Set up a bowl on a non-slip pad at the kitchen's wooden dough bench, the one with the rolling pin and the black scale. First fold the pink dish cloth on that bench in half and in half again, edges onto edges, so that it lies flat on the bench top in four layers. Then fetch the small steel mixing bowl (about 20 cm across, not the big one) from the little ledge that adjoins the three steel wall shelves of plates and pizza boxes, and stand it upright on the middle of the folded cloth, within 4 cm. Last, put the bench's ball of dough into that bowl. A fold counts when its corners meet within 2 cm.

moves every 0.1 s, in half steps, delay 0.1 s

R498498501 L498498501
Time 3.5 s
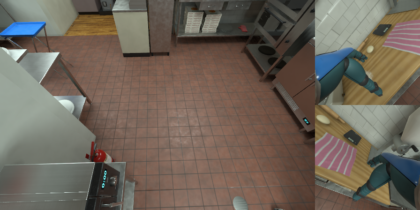C555 R980645069500600500599500486096t515488623i521606624m504606625e890613023 L988646194500600500401500514096t515512623i521394624m504394625e940630271

hold
R498500507504502500500
R498502518511502500500
R499504530520504501500
R500508540529506502500
R500510551536510506500e511508502
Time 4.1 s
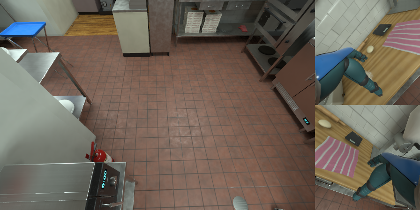C555 R980646073499600509599502484096t515488623i521606624m504606625e890614023 L988646194500600500401500514096t515512623i521394624m504394625e940630271

R500510562546514508500
R498506574553516510500
R497504582561520514500e516518503
R497498589567522520500e518522502
R497492593574526528500e518522502
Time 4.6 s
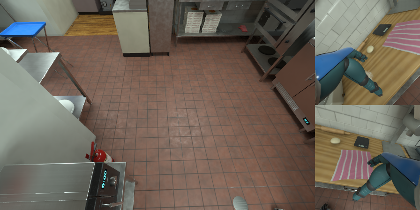C555 R981648089495589545596517476096t515488623i521606624m504606625e893618023 L988646194500600500401500514096t515512623i521394624m504394625e940630271

R497484595581530534500e521524505
R498476592584534541500e521530505
R502464589591538549500e522532507
R505458581595540558500e521534505
R511454569596542568500e522536509
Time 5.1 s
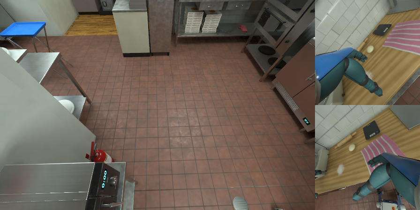C555 R981641116496531595573566482096t515488623i521606624m504606625e898624025 L988646194500600500401500514096t515512623i521394624m504394625e940630271

R519450557598542579500e520540507
R530452544601542588500e521544509
R537458531603540598500e521542511
R543470518604538606500e519544512
R549482505604534612500
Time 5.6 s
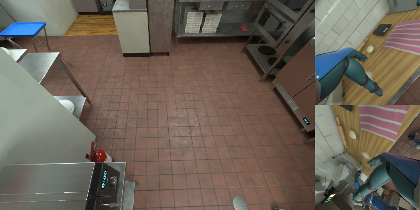C555 R988629127530465589521593530096t515488623i521606624m504606625e903633026 L988646194500600500401500514096t515512623i521394624m504394625e940630271

R552498495604532617500
R554516490603528621500
R551534489607526624500
R547552489607524624500
R548560486608524622500
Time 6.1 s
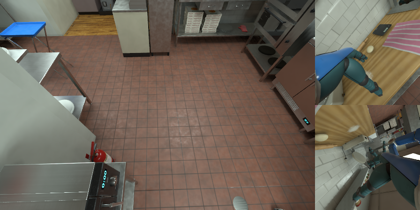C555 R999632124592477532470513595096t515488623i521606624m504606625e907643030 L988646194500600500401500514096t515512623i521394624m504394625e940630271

R559544476607532614500
R568532470605540608500e530532527
R562536472600544606500
R547552482595544605500
R526564495590540603500
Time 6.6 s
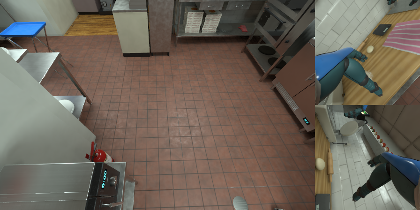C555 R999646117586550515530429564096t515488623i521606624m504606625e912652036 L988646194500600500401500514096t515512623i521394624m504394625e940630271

R506566500571538593500
R493558494536534572500
R485546484505530554500e525492516
R480538480491524544500e523492515
R472534483490520542500e521494516
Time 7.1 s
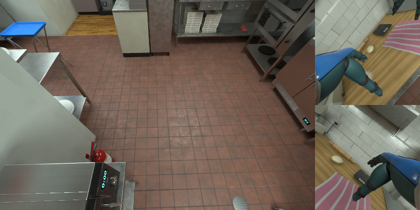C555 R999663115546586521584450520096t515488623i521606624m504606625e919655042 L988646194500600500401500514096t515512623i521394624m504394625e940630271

R468530484489518538500e520490514
R466524483488516537500e519490512
R465522486489514532500e517492511
R463516488490510530500e514494510
R466512489490508525500e512494510
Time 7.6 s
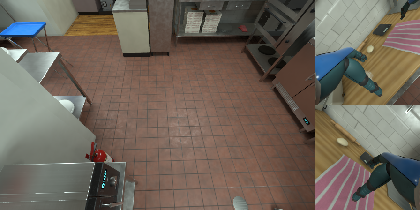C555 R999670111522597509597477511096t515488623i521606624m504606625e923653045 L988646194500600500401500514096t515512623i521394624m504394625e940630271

R470508490491506522500e512494508
R473506491492506518500e508494505
R478504493493504515500e508496505
R485500495495504510500
R490500497
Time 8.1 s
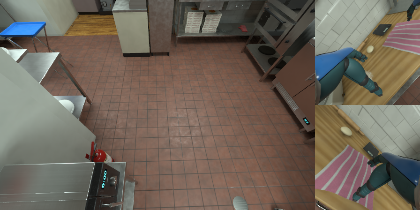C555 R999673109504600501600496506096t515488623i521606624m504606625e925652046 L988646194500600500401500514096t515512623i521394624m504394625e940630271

hold
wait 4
R497496499
R495494498
hold
hold
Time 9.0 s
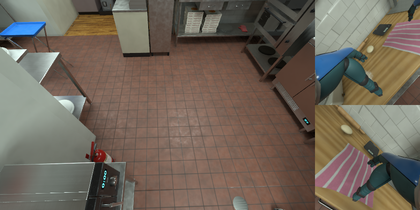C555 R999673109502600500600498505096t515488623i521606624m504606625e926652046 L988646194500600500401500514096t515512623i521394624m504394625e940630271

hold
hold
B503494503
B509484508
B516471514
B521461519
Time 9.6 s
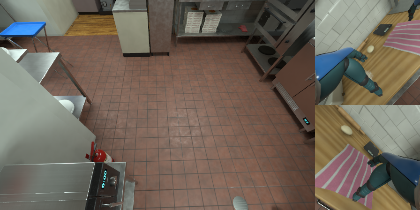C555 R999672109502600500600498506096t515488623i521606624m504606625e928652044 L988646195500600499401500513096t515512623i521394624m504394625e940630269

B526453523
B529447526
B532444528
B532443528
L498498505 B531446527
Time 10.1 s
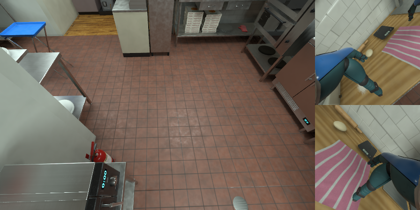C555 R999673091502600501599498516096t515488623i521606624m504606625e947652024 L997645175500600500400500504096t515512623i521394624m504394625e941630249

B528450525
B525456522
B520464518
B514476512
B507487506
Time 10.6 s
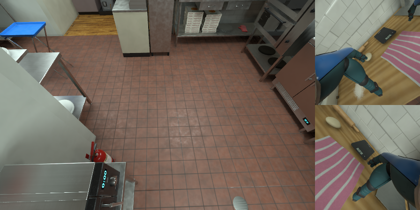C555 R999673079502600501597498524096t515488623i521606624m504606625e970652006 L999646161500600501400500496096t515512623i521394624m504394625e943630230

hold
hold
hold
hold
hold
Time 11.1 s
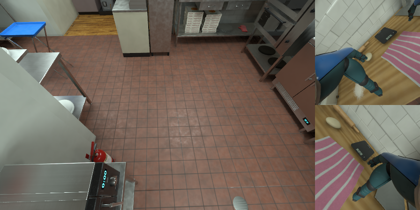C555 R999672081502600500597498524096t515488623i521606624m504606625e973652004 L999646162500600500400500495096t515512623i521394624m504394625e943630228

hold
hold
hold
hold
hold
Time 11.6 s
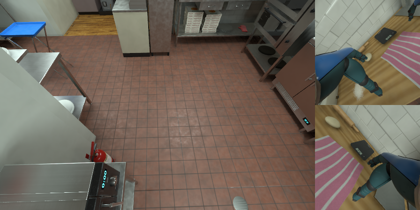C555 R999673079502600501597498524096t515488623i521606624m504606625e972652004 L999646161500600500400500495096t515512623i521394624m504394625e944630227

Rt500501500i500499500m500499500 L499502498t500499500i500501500m500501500
R499504498t500512501i500488501m500488500 L509522484500496500500t500489501i500512501m500512500
R497510499t500511501i500487501 L520546469500492500500i500513501
R497516499t500515501i500486501m500488500 L532568454501488497500t500485501i500514501m500512500
R499518498t500512500i500488500m500488500 L537582445501488497500t500487500i500512500m500512500
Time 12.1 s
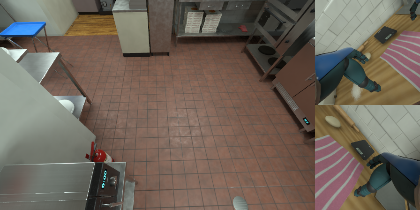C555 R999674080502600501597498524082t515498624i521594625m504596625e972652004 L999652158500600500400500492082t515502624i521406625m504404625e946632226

R499520498t500512500i500490500m500488500 L539590440501486497500t500488500i500510500m500512500
R499520498t500505500i500498500m500498500 L539592440499486498500t500495500i500502500m500502500
R498518501t501518499i500490499m500495499 L536586444499486498500t501482499i500511499m500506499
R498516501t500505500i500497500m500498500 L533576451499488498500t500495500i500503500m500502500
R498512501t501516498i500488499m500492499 L526562460501490497500t501484498i500512499m500508499
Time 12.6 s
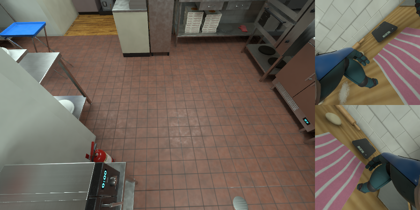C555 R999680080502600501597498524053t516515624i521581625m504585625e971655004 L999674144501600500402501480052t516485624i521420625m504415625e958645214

R497508499t499493500i500503500m500498500 L519546471501492497500t499507500i500496500m500501500
R497504499 L509524484i500496500
L502506493
hold
R496496501
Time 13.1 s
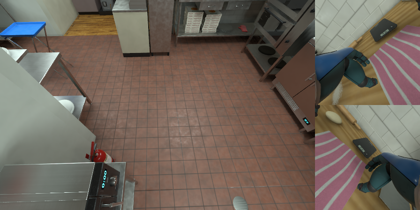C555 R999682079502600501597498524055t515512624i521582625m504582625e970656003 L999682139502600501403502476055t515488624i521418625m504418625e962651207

hold
hold
hold
L496494501
hold
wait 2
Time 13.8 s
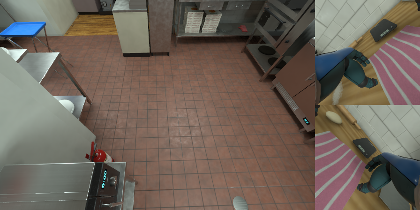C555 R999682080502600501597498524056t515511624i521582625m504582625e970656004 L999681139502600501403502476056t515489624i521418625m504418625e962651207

R498522501 L497522499
R496548501500502500500 L497548499
R494566502 L498566501
R496564501 L498564501499502498500e484524504
R497556499 L496556501
R496546500 L496546501
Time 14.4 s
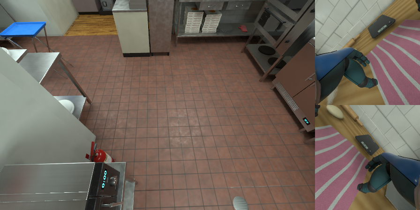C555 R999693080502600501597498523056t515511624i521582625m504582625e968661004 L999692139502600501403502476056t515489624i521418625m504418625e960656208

R496538501 L498538501
R498536501 L499534498
R498530501 L498532501
R497524499 L498524501
R497514499 L498514501
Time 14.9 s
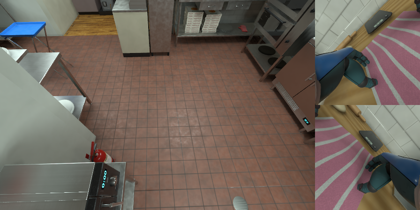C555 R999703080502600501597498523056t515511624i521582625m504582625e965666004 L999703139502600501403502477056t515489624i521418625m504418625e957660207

hold
R498498501
hold
Rt501500500
R498500501 L497500499
R498504501 L498504501
L498504501
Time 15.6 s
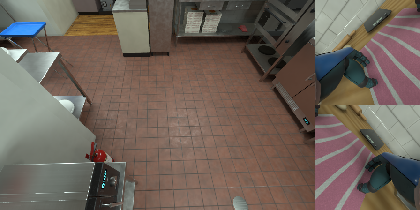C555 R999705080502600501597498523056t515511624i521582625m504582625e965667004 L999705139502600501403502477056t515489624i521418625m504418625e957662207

R497506499 L498504501
hold
Lt501500500
Rt502500501
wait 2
Rt501505500i500495500m500495500 Lt500495500i500505500m500505500
Rt501504500
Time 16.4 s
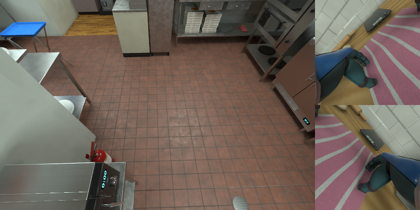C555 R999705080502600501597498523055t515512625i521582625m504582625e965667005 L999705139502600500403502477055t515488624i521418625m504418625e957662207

Ri500495500 Li500505500
Rt500505500i500495500m500496500 Lt500495500i500505500m500504500
Ri500495500m500496500 Li500505500m500504500
Ri500495500m500496500 Lt500501500i500505500m500504500
Rt501505500i500495500m500496500 Li500505500m500504500
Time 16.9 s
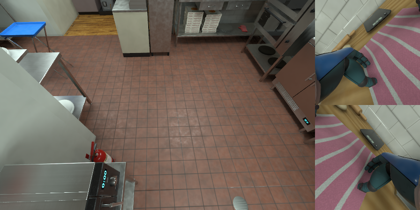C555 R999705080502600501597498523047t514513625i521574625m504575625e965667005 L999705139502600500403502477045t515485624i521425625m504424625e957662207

Rt501505500i500496500m500496500 Li500505500m500504500
Rt501506500i500496500m500496500 Li500505500m500504500
Ri500496500m500496500 Li500505500m500504500
Rt501506499i500496500m500496500 Li500505500m500504500
Rt501506499i500496500m500496500 Li500505500m500504500
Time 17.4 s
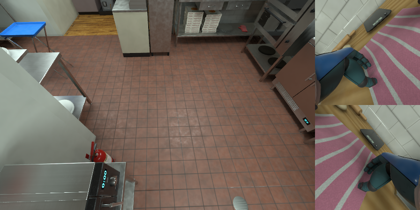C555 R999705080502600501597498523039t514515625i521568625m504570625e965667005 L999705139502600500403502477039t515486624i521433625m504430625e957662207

Rt501507500i500496500m500496500 Li500505500m500504501
Ri500496500m500496500 Li500505500m500504501
Ri500495500m500496500 Li500505500m500505500
Rt500506500i500495500m500496500 Li500506500m500506500
Rt500507500i500495500m500496500 Li500506500m500506500
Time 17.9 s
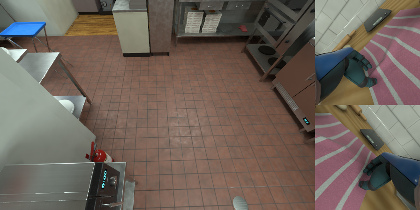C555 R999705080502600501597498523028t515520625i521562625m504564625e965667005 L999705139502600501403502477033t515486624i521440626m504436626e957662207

Rt500507500i500495500m500496500 Li500506500m500505500
Rt501507500i500495500m500496500 Li500506500m500506500
Rt501508500i500495500m500496501 Li500507499m500505499
Rt501508500i500495500m500496501 Li500507499m500505500
Rt500508499i500494499m500495500 Lm500505500
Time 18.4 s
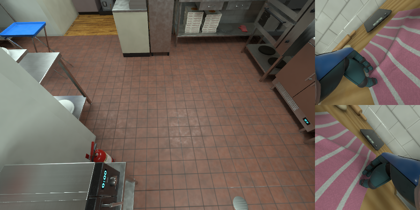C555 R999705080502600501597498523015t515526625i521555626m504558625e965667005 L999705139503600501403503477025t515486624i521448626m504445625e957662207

Rt500508499i500494499m500494499 Li500503499m500504500
Rt500508500i500495499m500494500 Lm500505500
Rt500506500m500495500 Lt501492500i500501499m500501499
Rt500506500m500495500 Lt501485499i499505498m500502499
Rt501508499 Lt501478497i499508496m500504497
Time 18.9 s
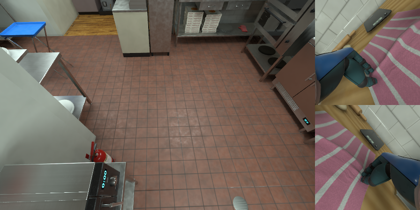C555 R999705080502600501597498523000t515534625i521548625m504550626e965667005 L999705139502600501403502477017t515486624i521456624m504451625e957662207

Rt501508499 Lt502478496i499507497m500506498
Rt501508498i500496499m500498499 Lt501484496m500506498
Rt502515495i499492496m500495497 Lt501485496m500504499
Rt502521492i498488494m500493496 Lt501484496m500503499
Rt502522492i498488495
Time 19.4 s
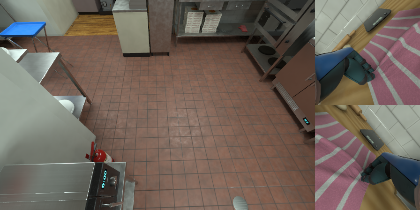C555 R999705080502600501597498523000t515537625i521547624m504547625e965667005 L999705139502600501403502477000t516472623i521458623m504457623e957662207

Rm501494497
Lt501484495
hold
hold
hold
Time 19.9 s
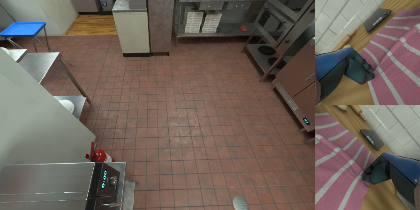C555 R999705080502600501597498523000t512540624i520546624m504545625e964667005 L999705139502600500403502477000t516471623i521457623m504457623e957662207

R501506497 Lt501484496
hold
hold
hold
Lt501484495
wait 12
R501502497t504515494i500491496m501498498 L500498500t501486496i498505497m501500500
R501498497t503500498i501508501m500511501 L500496500t500495498i500492501m499488502
R501490497t502481501i502525502m499523501 L500494500t499505500i501479503m500478503
R499482498t502475501i501529502m500528501 L500492500t499510501i501477502m500474502
R497474499t501478501i500523500m500521500 L498490501i500479501m501483501
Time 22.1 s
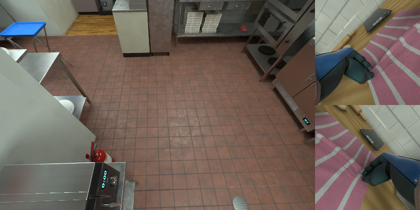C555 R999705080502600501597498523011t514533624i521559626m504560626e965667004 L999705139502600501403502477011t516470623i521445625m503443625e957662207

R496472501i500513499m501512499 L498490501500500500500i499487500m501489500
R498478501499500503500 L498488501499500503500
R500488500498500505500 L500488500498498507500
R510494503m500501500
R517496506499500503500 L502496499
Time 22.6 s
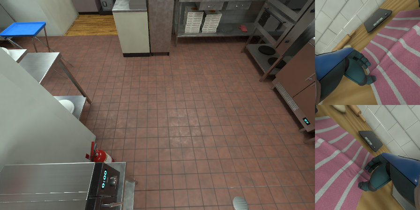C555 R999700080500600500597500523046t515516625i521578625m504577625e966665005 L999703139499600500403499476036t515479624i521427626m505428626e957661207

R524496506e516490515
R522498507e516490513 L501498502
R514498503 L500498500
hold
hold
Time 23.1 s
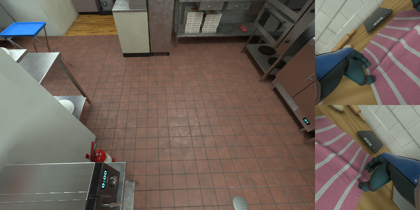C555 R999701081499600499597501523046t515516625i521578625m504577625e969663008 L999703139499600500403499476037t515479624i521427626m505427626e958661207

hold
R500500500 L501496502t500504500i500496500m500496500
R501504502 L503496503
R501510502 L507498502
R500514500 L507498502
R499514498 L503500501
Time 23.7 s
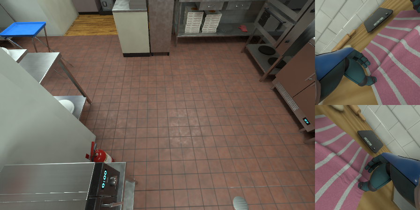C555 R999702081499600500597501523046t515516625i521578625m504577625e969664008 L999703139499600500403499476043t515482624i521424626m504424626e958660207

R497510499 L498502501
R497506499 L497508499
R498506501 L497510499
R498508501 L498510501
R498508501 L498508501
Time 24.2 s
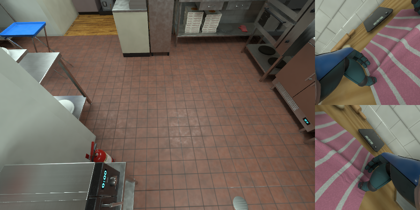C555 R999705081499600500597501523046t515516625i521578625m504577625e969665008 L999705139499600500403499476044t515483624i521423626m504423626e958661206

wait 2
Lm499499500
Ri500499501
Li501499500
R496504500t500512500i500489500m500489500 Lt500488500i501512500m500511500
Ri500488500 L496504500t501493499i500505499m500502500
